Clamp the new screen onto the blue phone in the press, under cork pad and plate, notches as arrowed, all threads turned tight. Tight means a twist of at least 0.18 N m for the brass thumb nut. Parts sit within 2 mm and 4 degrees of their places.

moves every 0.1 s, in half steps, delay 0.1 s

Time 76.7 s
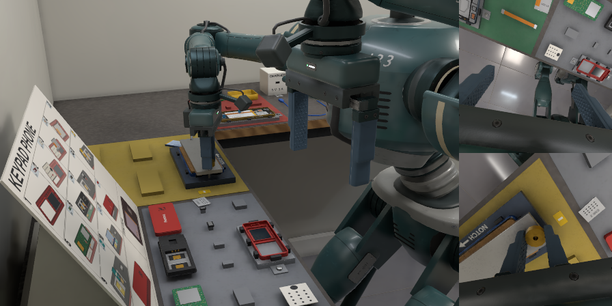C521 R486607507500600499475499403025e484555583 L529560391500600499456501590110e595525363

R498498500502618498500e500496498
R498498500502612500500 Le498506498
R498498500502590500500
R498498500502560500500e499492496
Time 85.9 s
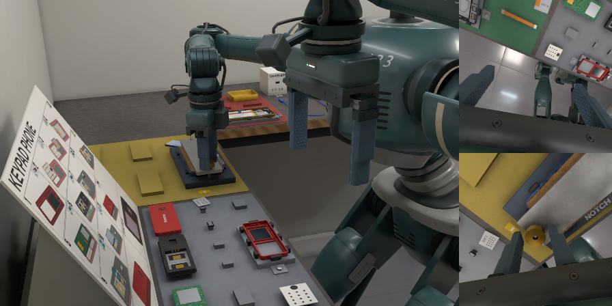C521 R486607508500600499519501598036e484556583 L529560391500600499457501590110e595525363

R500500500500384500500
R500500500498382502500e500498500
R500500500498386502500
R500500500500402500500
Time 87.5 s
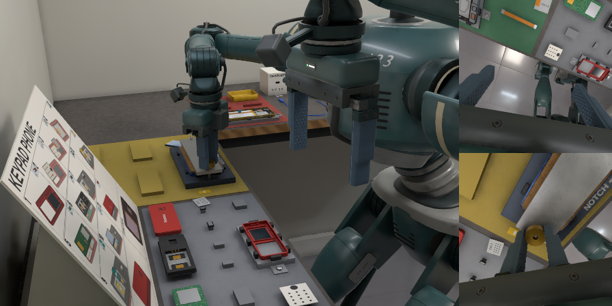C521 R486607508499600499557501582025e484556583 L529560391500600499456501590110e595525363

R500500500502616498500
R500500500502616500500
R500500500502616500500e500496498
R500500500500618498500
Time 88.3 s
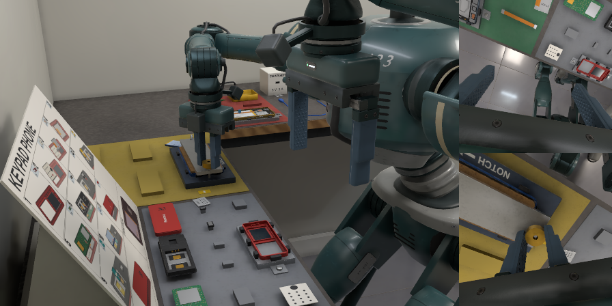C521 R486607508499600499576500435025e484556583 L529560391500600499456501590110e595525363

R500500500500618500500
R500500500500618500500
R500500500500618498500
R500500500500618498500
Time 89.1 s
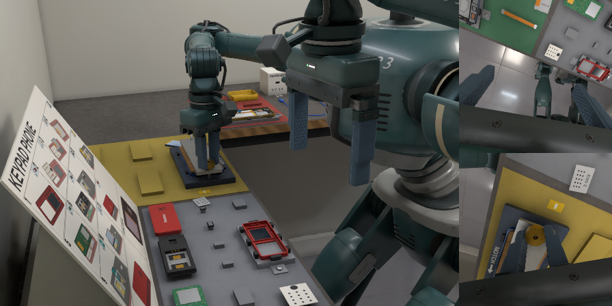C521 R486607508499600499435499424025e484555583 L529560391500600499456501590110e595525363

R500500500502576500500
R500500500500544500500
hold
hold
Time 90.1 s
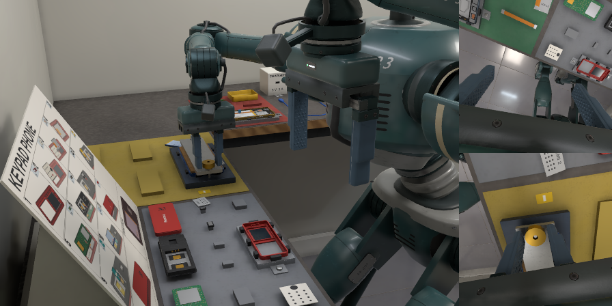C521 R486608508499600500407499463036e484555583 L529560391500600499457501590110e595525363

R500500500500396500500
R500500500498384500500
R500502500498382500500
R498500500498384502500
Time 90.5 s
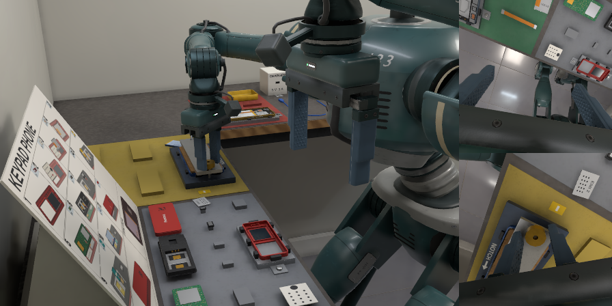C521 R486608508500600500452499412036e484555583 L529560391500600499457501590110e595525363

R500500500500384502500
R500500500500382502500e500498498
R500500500500384500500
R500500500500384500500
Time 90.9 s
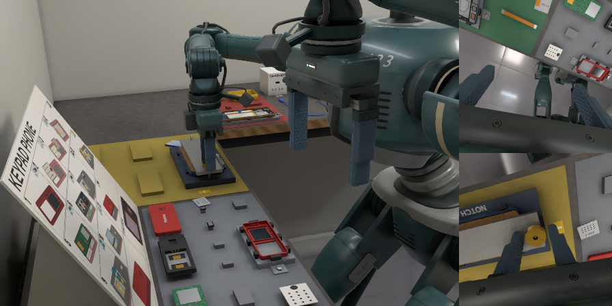C521 R486608507499600500534500406036e484556583 L529560391500600499456501590110e595525363

R500500500500382500500
R500500500498384500500e502498502
R500500500498384500500
R500500500498382500500
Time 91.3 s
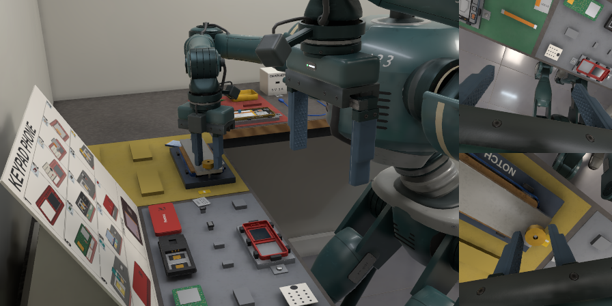C521 R486608507499600500592500461036e484556583 L529560391500600499457501590110e595525363

R500500500500384502500
R500500500500384502500e500498500
R500500500500384500500
R500500500498384500500
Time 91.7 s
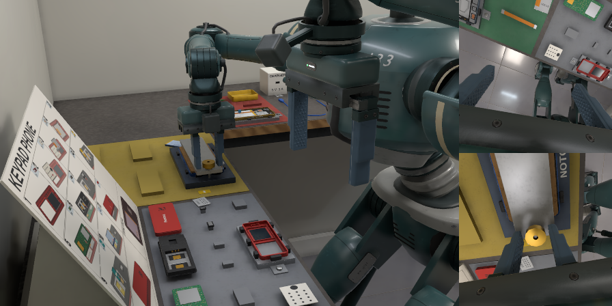C521 R486608507499600500595501532036e484556583 L529560391500600499457501590110e595525363

R500500500500384500500
R500500500500384500500e500498500 Le500500502
R500500500500384500500
R500500500498382500500
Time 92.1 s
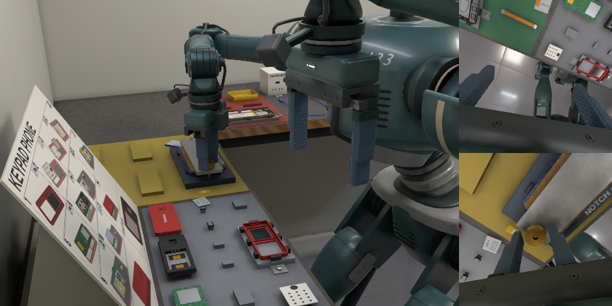C521 R486608507500600500530501595036e484556583 L529560391500600499456501590110e595524363

R500500500498382500500
R500500500500384502500e498500500
R500500500500386502500
R500500500500402500500
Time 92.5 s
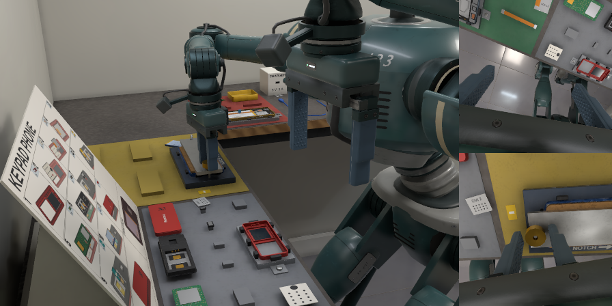C521 R486608508500600499449500586036e484557583 L529560391500600499457501590110e595524363

R500500500500430500481
R500500500500482500500
R500500500500538500500e500494502 Le500500502
R500500500500582500500
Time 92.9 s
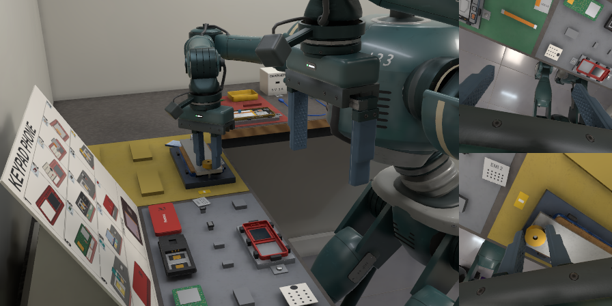C521 R486608507499600500415500553026e484557583 L529560391500600499457501590110e595524363

R500500500500606500500
R500500500500616500500
R500500500500616498500
R500500500500616498500e500496500
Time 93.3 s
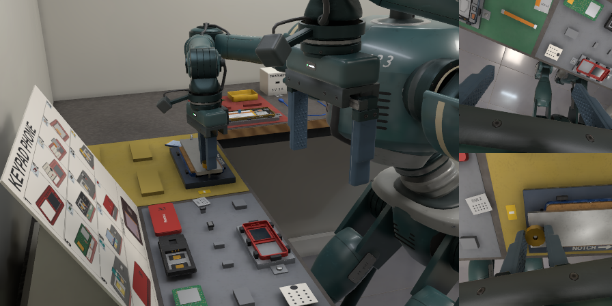C521 R486608508499600499468500595025e484557583 L529560391500600499456501590110e596524363

R500500500500616498500 Le497506496
R500500500500618498500
R500500500502618498500e500496500 Le498508498
R500500500502616500500
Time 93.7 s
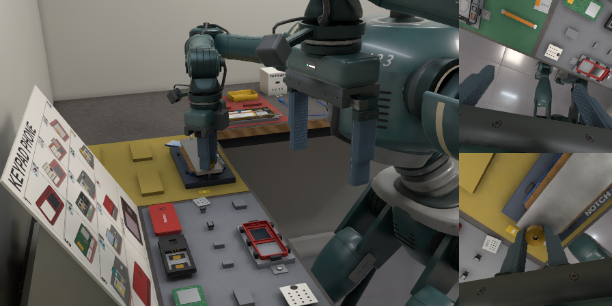C521 R486608508499600499549501587025e484557583 L529561391500600499457501590110e595525363

R500500500502616500500
R500500500502618498500
R500500500500616498500
R500500500502618498500e500496500
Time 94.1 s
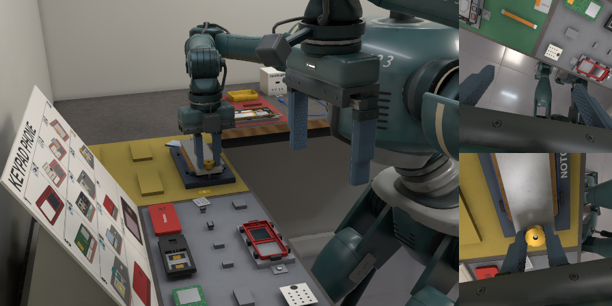C521 R486608508499600499597501523025e484556583 L529560391500600499456501590110e595525362

R500500500502618498500
R500500500502616498500
R500500500500616498500
R500500500500618498500e502496502
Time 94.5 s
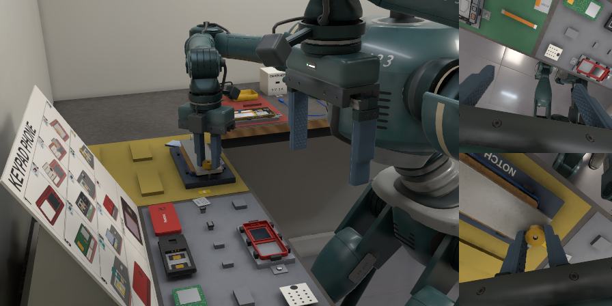C521 R486608508499600499583501444025e484556583 L529560391500600499457501590110e595525362

R500500500500616498500
R500500500500616498500
R500500500502616498500
R500500500502618498500
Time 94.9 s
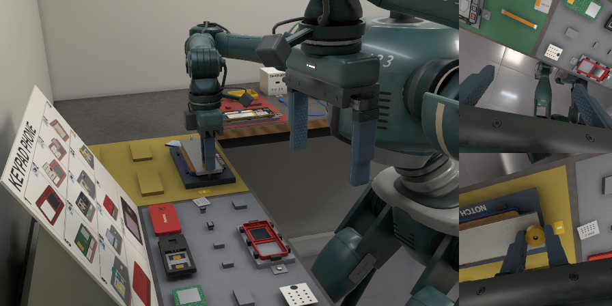C521 R486608508499600499524500403025e484556583 L529560391500600499456501590110e595525362

R500500500500616500500e500496502
R500500500502618500500
R500500500502614500500
R500500500500598498500
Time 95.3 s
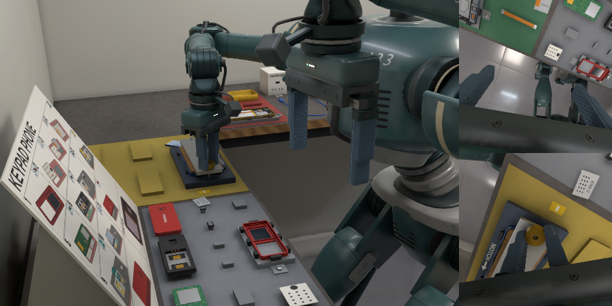C521 R486608507499600499435499424025e484555583 L529560391500600499457501590110e595525362

R500500500500576498500e500494500 Le500500502
R500500500502542498500
R500500500502516500500
hold
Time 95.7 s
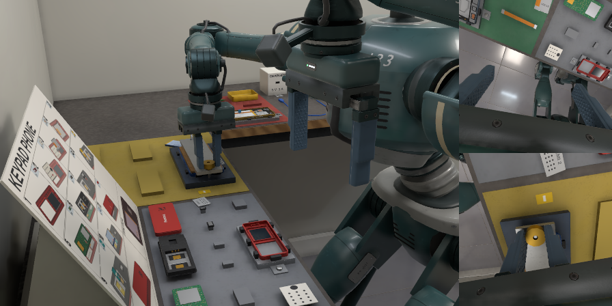C521 R486608507499600499405499468025e484555583 L529560391500600499456501590110e595525363

R500500500500500500500
R500500500500500500515
hold
hold
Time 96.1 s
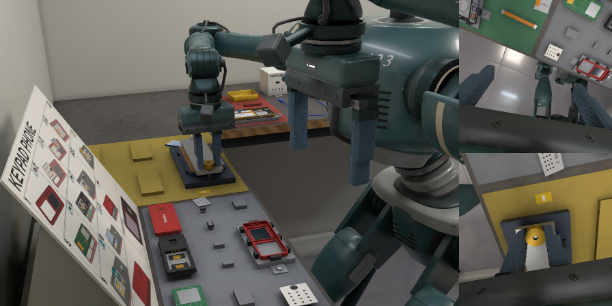C521 R486608507499600500405499470029e484555583 L529560391500600499456501590110e595525363

hold
hold
hold
R500482500500484500500
R496464499498464500500
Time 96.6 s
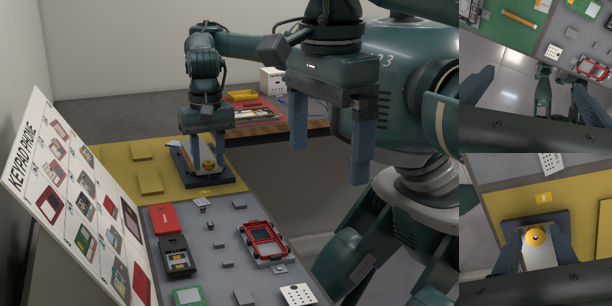C521 R486608507499600500405499470040e484555583 L529560391500600499457501590110e595525363

R474452493495438505500
R451456488489420508500
R420472480483408516500
R401492474478406523497
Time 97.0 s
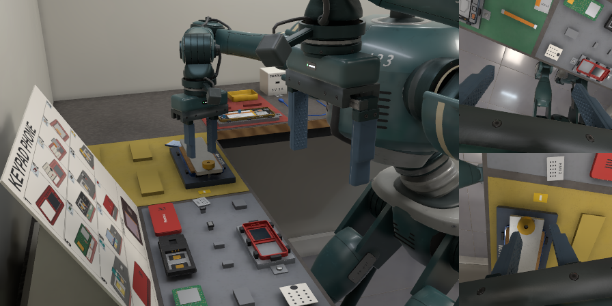C521 R481599506497600496424495435040e485553584 L529560391500600499457501590110e595525363

R390502472479406529500
R386504472481406535500e505510505
R388502472482408541500e502506502
R386502472485410544500e497508496
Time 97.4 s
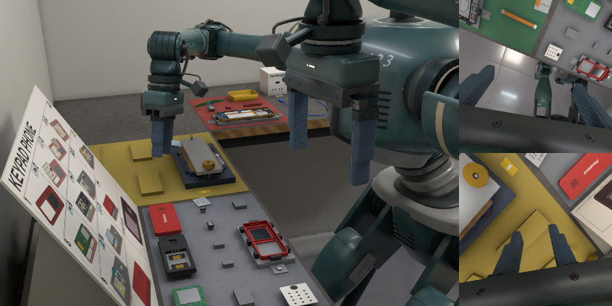C521 R460598501488597477483475405037e486555585 L529560391500600499456501590110e595525363

R388502472487412548500e494510493
R388502472489414553500
R390502472491418557500
R394504471494422558500
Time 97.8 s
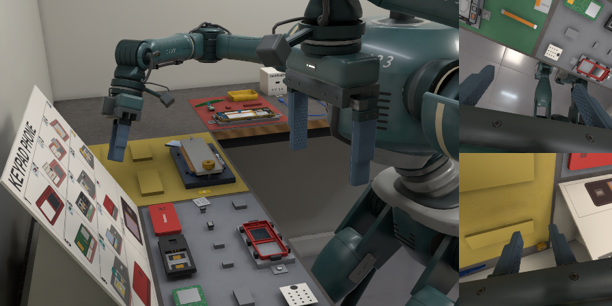C521 R437598495479588458551473418037e485557584 L529560391500600499456501590110e595525363

R410514468496436552500
R430524466496454542500
R452534463497476525500
R466540466
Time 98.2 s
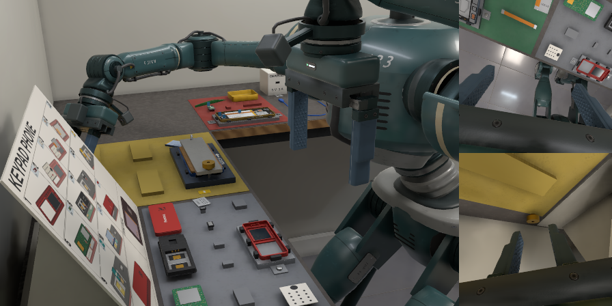C521 R418601489472578444587496451037e481561578 L529560391500600499456501590110e595525363

R480536471500498502500
R490526482
R496514491
hold
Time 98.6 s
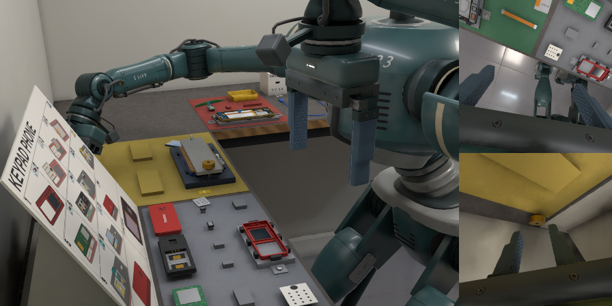C521 R413607483471577442590500455037e478565572 L529560391500600499456501590110e595525363

hold
hold
R499504494493512493500
R496508489485524489500
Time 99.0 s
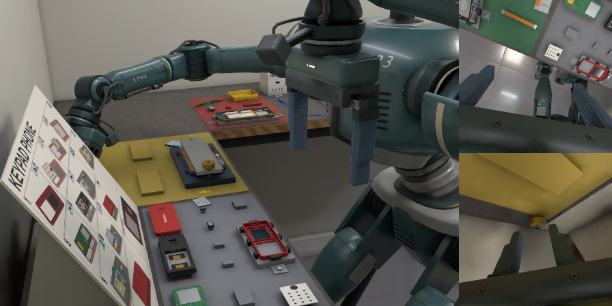C521 R412608483471576442589500455037e478565572 L529560391500600499456501590110e595525363

R495512485481528486500
R495512487481524488500
R495516485488516492500
R492518483
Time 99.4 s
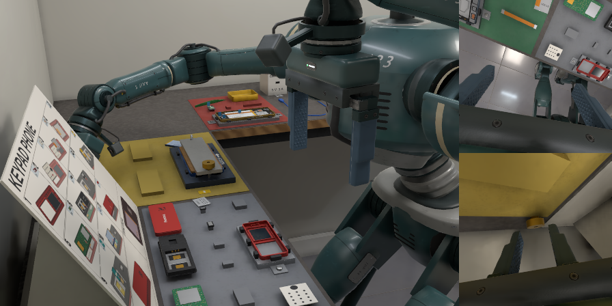C521 R411611480467572438579485440037e478567572 L529560391500600499457501590110e595525363

R490520484
R491518488500500500500
R496512491
hold
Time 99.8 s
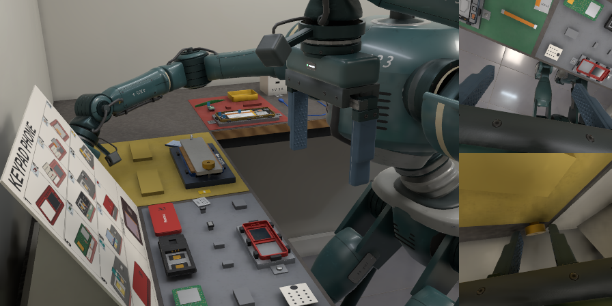C521 R410615477467571438578484439037e477569568 L529560391500600499456501590110e595525363

hold
R500498502500500500480
hold
hold
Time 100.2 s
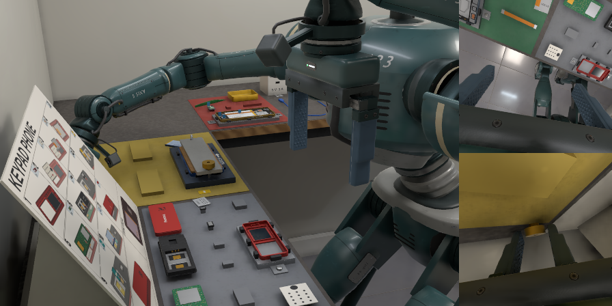C521 R410615477467571438578484439035e477569568 L529560391500600499456501590110e595525363

hold
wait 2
R504484507
R510464516e506476521
R516438529
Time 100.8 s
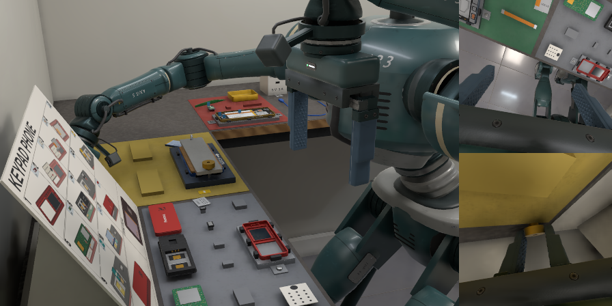C521 R410614477467572439578484439027e477569569 L529560391500600499456501590110e595525363

R525426542500498500500
R545440560500486500500
R562464575502474502500
R574486581500468502500
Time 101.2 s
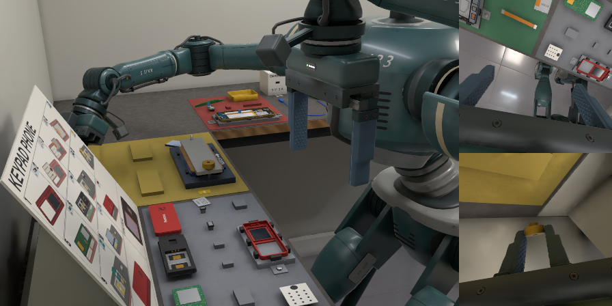C521 R416601486468571437580485442027e481563578 L529560390500600499456501590110e595525363

R576494582499466504500
R578500582499466504500
R579500584499466504500
R579498584497466505500
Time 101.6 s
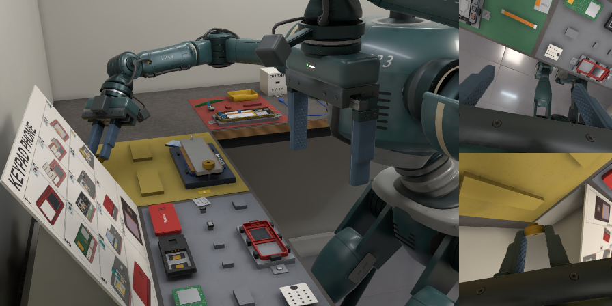C521 R431599503481571432591487462027e494561594 L529560391500600499457501590110e595525363

R577498586495466505500
R577498584493466506500
R579500584491466506500
R579500584489468508500
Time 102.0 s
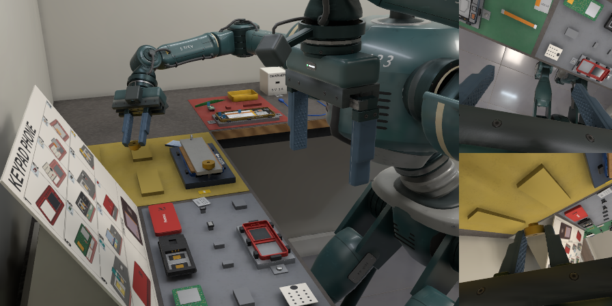C521 R447598520495568427598491484027e510557605 L529560391500600499456501590110e595525363

R577498586489468508500e575482529
R577498584489468508500
R574498581488470509500
R566500570487474507500
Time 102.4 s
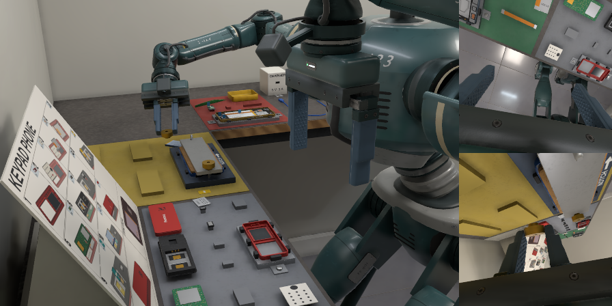C521 R463598537508563423600496507027e526552612 L529560391500600499457501590110e595525363

R551502559489480504500
R530512537495486503500
R516520519
R507516505
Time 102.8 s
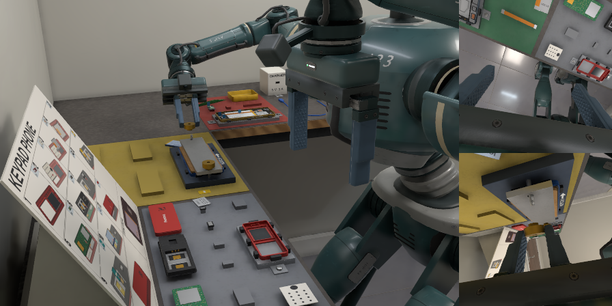C521 R474599549517558420598502522027e536550613 L529560391500600499457501590110e595525363

hold
hold
hold
R498500502
R497500507
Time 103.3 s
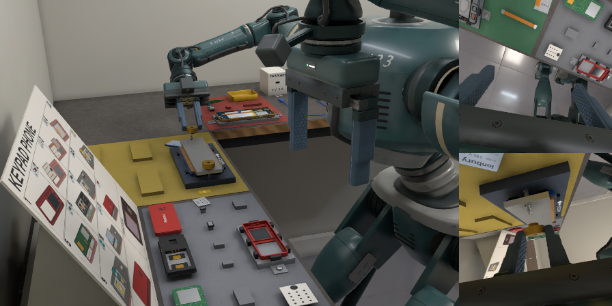C521 R475601550518558420597502523027e536550613 L529560391500600499456501590110e595525363

R498502509
R498502509
R496502511
R496502511
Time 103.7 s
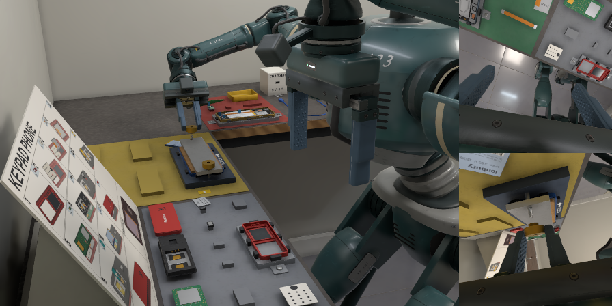C521 R475601551518558420597502523027e536550613 L529560391500600499456501590110e595525363

R498504509
R499506504
R500508502
R500510500
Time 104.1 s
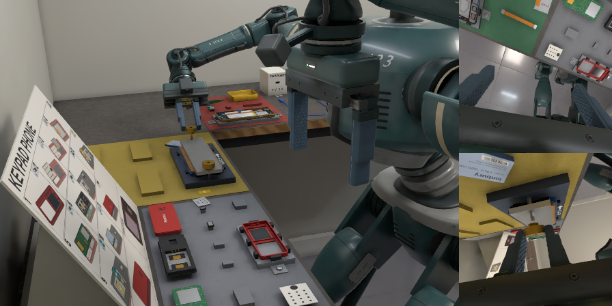C521 R474602553518558420597502523027e535550613 L529560391500600499456501590110e595525363

R500510500
R500510500
R500510500
R500510500
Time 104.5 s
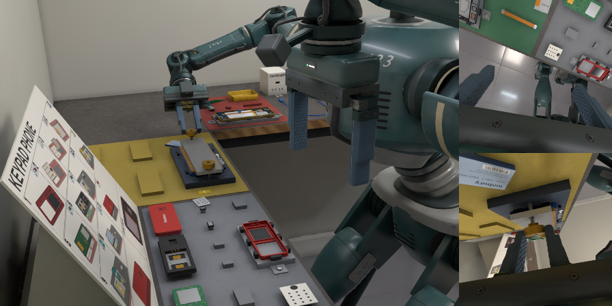C521 R474604553518558420597502523027e535550613 L529560391500600499457501590110e595525363

R500508500
hold
hold
R500500500
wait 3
R500500500500500500517
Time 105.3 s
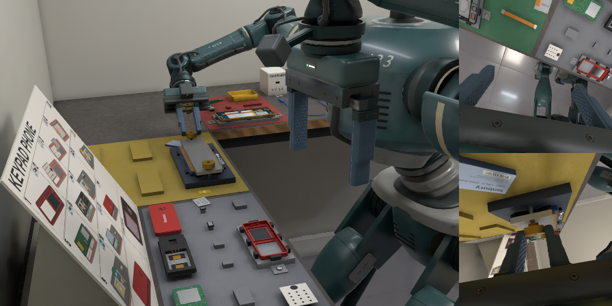C521 R474605553518558420597501523027e534550613 L529560391500600499457501590110e595525363

hold
hold
hold
R500500500504500501500
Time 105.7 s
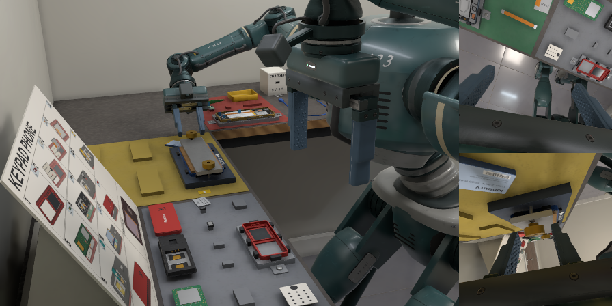C521 R474605553518558420597501523044e534550613 L529560391500600499456501590110e595525363

R500502500515500503500
R500502500528500506500
R500502500538500508500
R502502500545492511500
